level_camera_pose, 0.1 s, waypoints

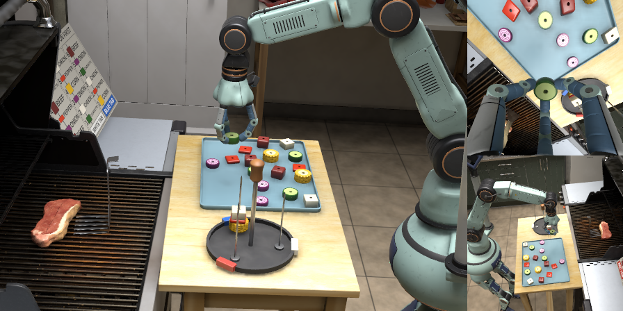R 34 718 1446, 1 100 -1, 43 -1 -90, 33, tips 0 -25 146, 22 13 146, -21 12 146. Base. Camera 1832, 3 47 88, 100 -6 0
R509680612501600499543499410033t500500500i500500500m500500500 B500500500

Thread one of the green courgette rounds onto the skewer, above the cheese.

R511674594501600500540500409019t500507498i491494496m508496497
